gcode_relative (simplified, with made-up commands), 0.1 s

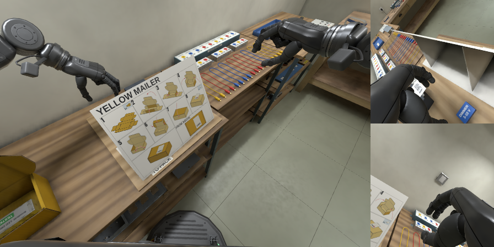R 504 -201 1182, 44 37 -82, 63 52 58, 30, tips 15 25 125, 24 69 125, 6 70 125, -10 40 66, -21 39 59. L 477 300 1044, 0 1 -100, -35 94 1, 72, tips 15 -3 124, 24 -90 125, 6 -90 125, -10 -40 66, -21 -39 60. Base. Head 2 50. Camera 79 3 1403, 62 2 -79, 3 -100 0

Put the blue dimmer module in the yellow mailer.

T1 G91 G1 X0.0 Y0.0 Z0.0 A0.0 B0.0 C0.0 S30.0
T2 G91 G1 X-0.1 Y0.2 Z-8.8 A0.1 B-0.8 C-4.1 S72.5
